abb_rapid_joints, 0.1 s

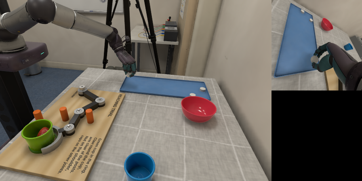R joints 19 72 63 84 72 -69 -78, 664 116 88, 0 0 -100, 87 -49 0, 24, tips 15 26 124, 24 66 125, 6 65 125, -10 42 56, -22 42 51. Torso joints 646. Base. Camera 844 -728 498, -14 84 -52, 98 17 1
MoveAbsJ [19.2,72.2,63.3,84.1,72.0,-68.7,-78.4], vmax, fine, tool0;
g_MoveTo 24.5;
Set_thumb [14.6,26.1,124.2];
Set_index [23.6,65.9,125.5];
Set_middle [5.5,65.3,124.6];
Set_ring [-9.9,42.1,56.2];
Set_little [-21.9,42.0,50.5];
Set_torso [645.7];
Set_base [0.0,0.0,0.0];

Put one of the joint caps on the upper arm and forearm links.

MoveAbsJ [29.2,66.5,67.1,92.3,74.0,-66.2,-84.0], vmax, fine, tool0;
g_MoveTo 9.8;
Set_thumb [16.9,43.1,119.7];
Set_index [22.1,55.7,122.5];
Set_middle [5.9,59.3,122.3];
Set_ring [-10.4,41.5,56.9];
Set_little [-21.5,42.0,50.4];
Set_base [0.1,0.0,0.0];
